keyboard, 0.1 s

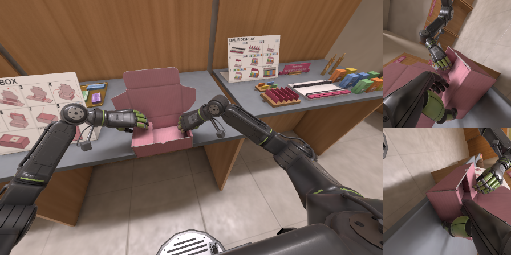R -10 485 469, -6 84 53, -95 12 -30, 3, tips 20 49 122, 20 68 124, 3 66 124, -13 65 121, -28 67 109. L -235 434 419, 14 87 46, -97 21 -11, 54, tips 15 -13 124, 21 -84 125, 4 -80 125, -12 -81 122, -28 -83 109. Base. Camera 1356, 0 71 70, 100 0 0

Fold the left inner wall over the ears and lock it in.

R> x2 L> a1 f3 k1 x9 thumb 0 -3 0 index 0 2 0 middle 0 3 0 ring 0 2 0 little 0 2 0
